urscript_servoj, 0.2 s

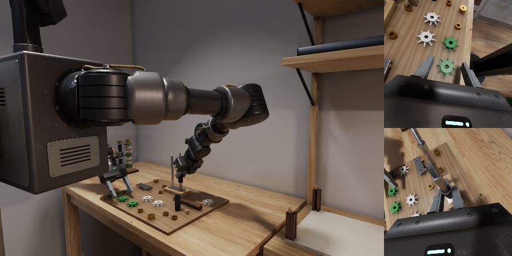R joints 88 31 -115 97 -20 -4 -93, 596 -62 99, 30 64 -71, 91 -42 0, 20. L joints 78 43 -112 112 -28 8 -127, 413 105 48, -13 -70 -70, -98 18 0, 66. Torso joints 802. Base. Camera -258 -667 418, 84 53 -11, 53 -84 -2
servoj([1.5373, 0.5354, -1.9996, 1.6966, -0.3482, -0.0682, -1.6202]) # right
rq_move(209) # right
servoj([1.3634, 0.7464, -1.9469, 1.9578, -0.4929, 0.1414, -2.2175]) # left
rq_move(101) # left
set_torso([0.802])
set_base([0.000, 0.000, 0.0000])

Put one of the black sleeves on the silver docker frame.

servoj([1.4779, 0.5233, -2.0122, 1.6524, -0.3026, -0.0725, -1.6673]) # right
rq_move(228) # right
servoj([1.3600, 0.7455, -1.9482, 1.9546, -0.4906, 0.1414, -2.2211]) # left
set_torso([0.804])
set_base([0.000, 0.000, 0.0003])
